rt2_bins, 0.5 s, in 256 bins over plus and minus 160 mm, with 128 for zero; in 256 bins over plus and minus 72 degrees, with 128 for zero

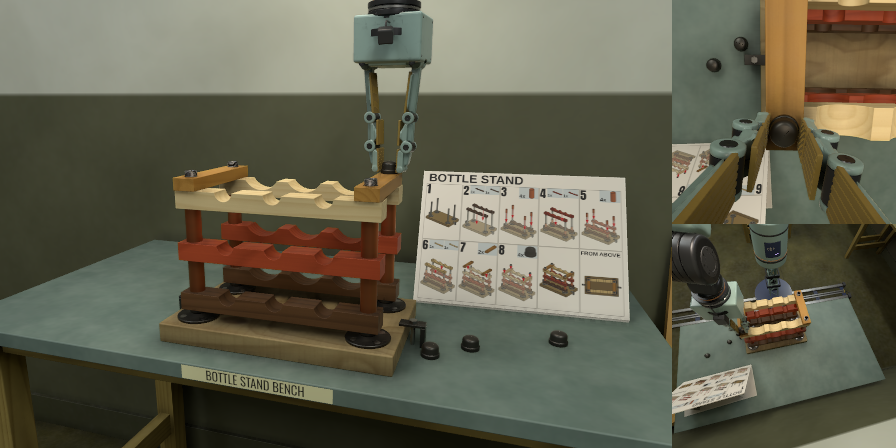R 826 -270 319, 0 0 -100, 12 99 0, 31. Base. Camera -90 -447 412, 93 28 -23, 29 -96 0

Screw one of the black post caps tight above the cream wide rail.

0 128 128 128 128 128 128 187 128 128 128
